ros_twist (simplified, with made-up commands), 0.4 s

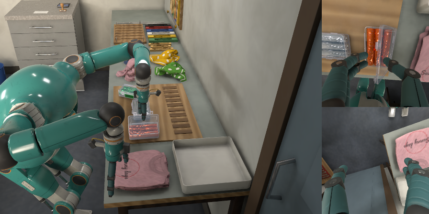R 475 -380 221, 0 0 -100, 0 100 0, 126, tips 0 -75 146, 12 74 147, -12 74 147. L 466 108 121, -2 3 -100, 26 -96 -4, 34, tips 0 27 145, 12 -24 146, -12 -25 147. Base. Camera 695 -1035 933, -10 83 -55, 99 14 2

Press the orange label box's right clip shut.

right_twist: {linear: {x: 0.000, y: 0.000, z: 0.000}, angular: {x: 0.00, y: 0.00, z: 0.00}}
right_gripper: {position: 0.126}
right_thumb: {thumb_x: 0.000, thumb_y: 0.000, thumb_z: 0.000}
right_index: {index_x: 0.000, index_y: 0.000, index_z: 0.000}
right_middle: {middle_x: 0.000, middle_y: 0.000, middle_z: 0.000}
left_twist: {linear: {x: -0.022, y: 0.073, z: -0.069}, angular: {x: -0.09, y: -0.04, z: 0.02}}
left_gripper: {position: 0.061}
left_thumb: {thumb_x: 0.000, thumb_y: 0.044, thumb_z: 0.000}
left_index: {index_x: 0.000, index_y: -0.044, index_z: 0.000}
left_middle: {middle_x: 0.000, middle_y: -0.043, middle_z: 0.000}
cmd_vel: {linear: {x: 0.000, y: 0.000}, angular: {z: 0.000}}
